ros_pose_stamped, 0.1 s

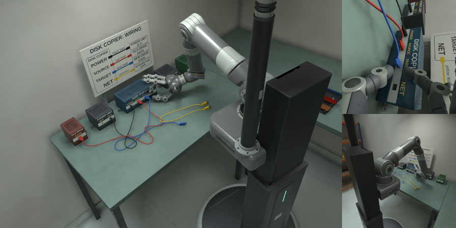R 677 161 62, 41 84 -36, 34 23 91, 17, tips 0 -23 176, 30 111 168, 0 18 177, -30 106 171. Base. Camera -544 704 1082, 66 -35 -67, -53 -84 -9
pose: {position: {x: 0.6771, y: 0.1611, z: 0.0617}, orientation: {x: 0.266, y: 0.782, z: 0.560, w: 0.069}}
gripper: {position: 0.0170}
thumb: {thumb_x: 0.0000, thumb_y: -0.0228, thumb_z: 0.1758}
index: {index_x: 0.0303, index_y: 0.1115, index_z: 0.1677}
middle: {middle_x: 0.0000, middle_y: 0.0175, middle_z: 0.1773}
ring: {ring_x: -0.0303, ring_y: 0.1060, ring_z: 0.1706}
base: {forward: 0.0000, left: 0.0000, turn_left: 0.000}

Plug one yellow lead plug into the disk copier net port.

pose: {position: {x: 0.6615, y: 0.1450, z: 0.0899}, orientation: {x: 0.307, y: 0.785, z: 0.530, w: 0.088}}
gripper: {position: 0.0206}
thumb: {thumb_x: 0.0000, thumb_y: -0.0239, thumb_z: 0.1757}
index: {index_x: 0.0303, index_y: 0.1225, index_z: 0.1587}
middle: {middle_x: 0.0000, middle_y: 0.0208, middle_z: 0.1779}
ring: {ring_x: -0.0303, ring_y: 0.1220, ring_z: 0.1596}
base: {forward: -0.0001, left: 0.0000, turn_left: 0.000}
